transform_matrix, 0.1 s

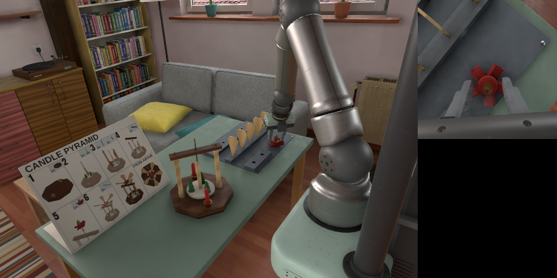R 387 -345 40, 22 -22 -95, -71 -71 0, 42. Base. Camera -90 644 642, 57 -67 -48, -78 -62 -7
matrix: 0.675 -0.705 0.219 0.387 -0.669 -0.709 -0.222 -0.345 0.312 0.003 -0.950 0.040; gripper: 0.042
base: 0.000 0.000 0.000

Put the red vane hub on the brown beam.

gripper: 0.002
